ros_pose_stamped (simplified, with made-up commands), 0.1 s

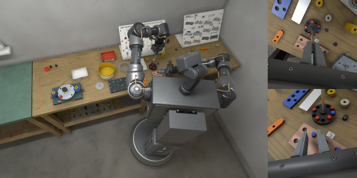R 500 39 60, 33 69 -64, 91 -42 0, 23. L 579 103 196, 0 0 -100, 62 -79 0, 7. Base. Camera -361 281 1244, 48 -1 -88, 7 -100 4
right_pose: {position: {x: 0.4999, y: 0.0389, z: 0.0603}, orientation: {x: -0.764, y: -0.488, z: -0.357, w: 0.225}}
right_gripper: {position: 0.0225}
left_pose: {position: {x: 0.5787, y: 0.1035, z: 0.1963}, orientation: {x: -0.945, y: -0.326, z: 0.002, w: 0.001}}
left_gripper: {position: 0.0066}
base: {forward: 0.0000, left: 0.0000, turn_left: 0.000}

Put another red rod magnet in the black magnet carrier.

right_pose: {position: {x: 0.5019, y: 0.0411, z: 0.0586}, orientation: {x: -0.764, y: -0.488, z: -0.357, w: 0.225}}
left_pose: {position: {x: 0.5786, y: 0.1035, z: 0.1970}, orientation: {x: -0.945, y: -0.327, z: 0.001, w: 0.001}}
left_gripper: {position: 0.0001}
